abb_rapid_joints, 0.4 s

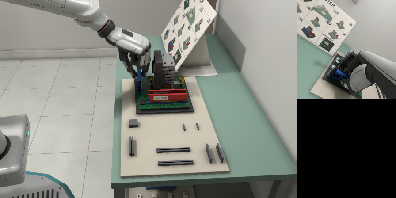R joints -18 -2 117 -51 39 50, 617 113 86, 11 -3 -99, 97 -23 12, 3, tips 21 49 176, 23 84 179, 9 64 89, -14 61 79, -32 59 72. Torso joints 298. Base. Camera 427 -814 644, 19 79 -58, 97 -24 0
MoveAbsJ [-18.2,-2.4,116.7,-51.2,38.7,49.8], vmax, fine, tool0;
g_MoveTo 3.0;
Set_thumb [20.9,49.4,176.3];
Set_index [22.6,83.6,179.0];
Set_middle [9.3,63.7,88.8];
Set_ring [-14.2,61.3,79.4];
Set_little [-31.5,59.3,72.0];
Set_torso [297.7];
Set_base [0.0,0.0,0.0];

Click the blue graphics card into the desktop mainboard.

MoveAbsJ [-17.4,-5.3,115.0,-47.5,42.5,42.6], vmax, fine, tool0;
g_MoveTo 13.4;
Set_thumb [20.9,40.7,176.3];
Set_index [21.1,93.2,178.1];
Set_middle [9.4,62.2,96.7];
Set_ring [-14.2,59.9,85.9];
Set_little [-30.9,57.5,77.6];
